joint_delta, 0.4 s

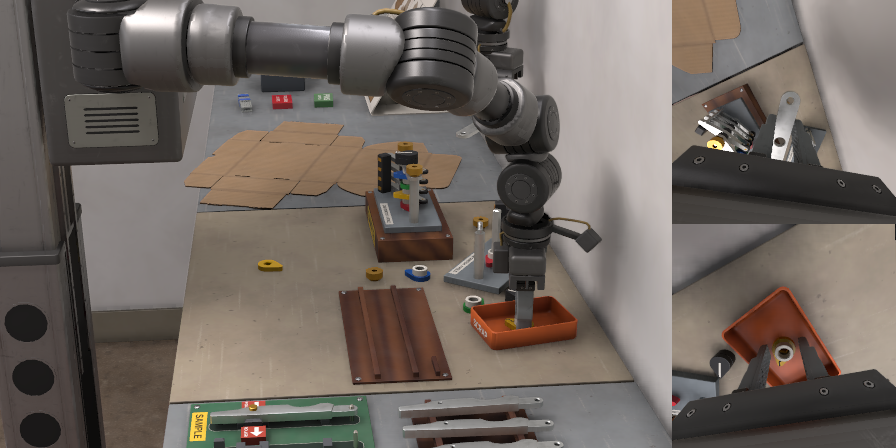R joints 90 15 -126 73 -55 10 -19, 595 -201 18, 0 0 -100, -17 -98 0, 40. L joints 110 18 -128 79 -63 25 25, 615 231 187, 0 0 -100, 81 -58 0, 23. Torso joints 756. Base. Camera 264 -1599 730, 5 93 -37, 100 -6 -2

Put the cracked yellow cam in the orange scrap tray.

R508502503507494502502500 L500500500500500501500490 B500500500
